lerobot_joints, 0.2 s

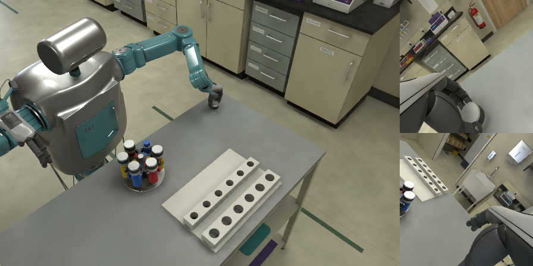R joints 144 77 -59 131 115 -115 61, 299 -314 322, 0 0 -100, 100 -1 0, 96, tips 15 -12 123, 21 106 124, 4 106 125. L joints 110 77 -104 123 61 -110 132, 422 456 33, 0 0 -100, 0 -100 0, 33, tips 16 -22 124, 21 -71 125, 4 -70 125. Torso joints 208. Base. Camera 1035 -568 1016, -40 59 -70, 83 56 1
{"right_j1.pos": 143.6, "right_j2.pos": 77.2, "right_j3.pos": -58.5, "right_j4.pos": 131.4, "right_j5.pos": 115.4, "right_j6.pos": -115.4, "right_j7.pos": 60.5, "right_grip.pos": 100, "right_thumb_x.pos": 15.0, "right_thumb_y.pos": -12.1, "right_thumb_z.pos": 123.1, "right_index_x.pos": 21.2, "right_index_y.pos": 105.7, "right_index_z.pos": 124.2, "right_middle_x.pos": 4.0, "right_middle_y.pos": 106.3, "right_middle_z.pos": 125.3, "left_j1.pos": 109.8, "left_j2.pos": 77.3, "left_j3.pos": -103.6, "left_j4.pos": 122.6, "left_j5.pos": 61.2, "left_j6.pos": -109.5, "left_j7.pos": 132.3, "left_grip.pos": 35, "left_thumb_x.pos": 15.5, "left_thumb_y.pos": -21.8, "left_thumb_z.pos": 124.1, "left_index_x.pos": 21.2, "left_index_y.pos": -70.6, "left_index_z.pos": 125.0, "left_middle_x.pos": 4.4, "left_middle_y.pos": -69.8, "left_middle_z.pos": 124.8, "t1.pos": 208.3, "forward.pos": 0.0, "left.pos": 0.0, "turn_left.pos": 0.0}

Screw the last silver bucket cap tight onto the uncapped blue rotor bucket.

{"right_j1.pos": 143.6, "right_j2.pos": 77.2, "right_j3.pos": -58.5, "right_j4.pos": 131.4, "right_j5.pos": 115.4, "right_j6.pos": -115.4, "right_j7.pos": 60.5, "right_grip.pos": 100, "right_thumb_x.pos": 15.0, "right_thumb_y.pos": -12.0, "right_thumb_z.pos": 123.1, "right_index_x.pos": 21.2, "right_index_y.pos": 105.6, "right_index_z.pos": 124.3, "right_middle_x.pos": 4.0, "right_middle_y.pos": 106.3, "right_middle_z.pos": 125.3, "left_j1.pos": 109.8, "left_j2.pos": 77.3, "left_j3.pos": -103.6, "left_j4.pos": 122.7, "left_j5.pos": 61.2, "left_j6.pos": -109.5, "left_j7.pos": 132.3, "left_grip.pos": 18, "left_thumb_x.pos": 16.5, "left_thumb_y.pos": -39.9, "left_thumb_z.pos": 119.4, "left_index_x.pos": 21.1, "left_index_y.pos": -58.3, "left_index_z.pos": 122.4, "left_middle_x.pos": 4.5, "left_middle_y.pos": -63.9, "left_middle_z.pos": 123.3, "t1.pos": 208.3, "forward.pos": 0.0, "left.pos": 0.0, "turn_left.pos": 0.0}
